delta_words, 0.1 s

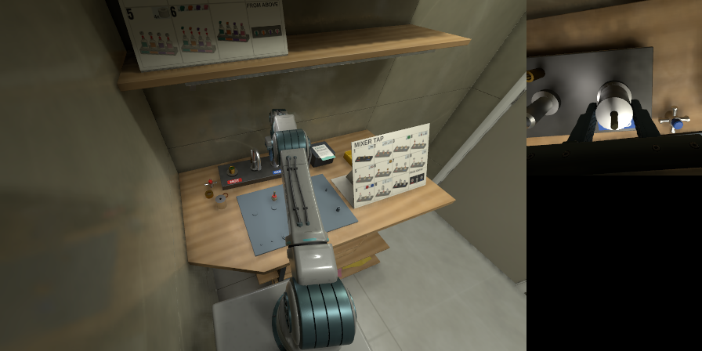R 66 689 798, 0 100 0, 96 0 29, 46. Base. Head -17 46. Camera 772, 0 72 70, 100 0 0

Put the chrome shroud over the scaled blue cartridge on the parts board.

R up 1 close 10 B500500500
